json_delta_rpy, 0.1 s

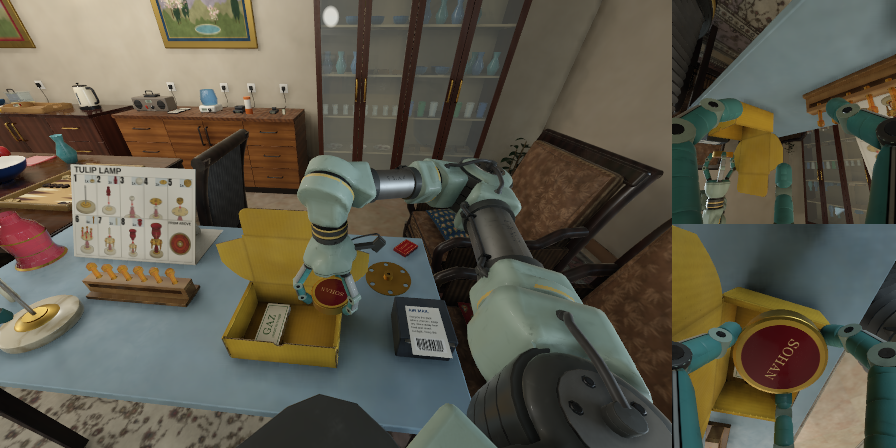R 367 -247 162, -1 0 -100, -56 83 0, 78, tips 0 -51 147, 39 22 146, -39 22 146. L 599 263 190, 4 -64 -77, 84 43 -32, 85, tips 0 51 147, 43 -25 147, -43 -25 146. Base. Head -37 34. Camera 97 -53 563, 66 -50 -57, -60 -80 0

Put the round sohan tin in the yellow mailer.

{"right": {"position": {"x": 7.4, "y": 7.0, "z": -9.0}, "rotation": {"roll": -0.1, "pitch": 0.0, "yaw": -0.2}, "grip": 0.44}}
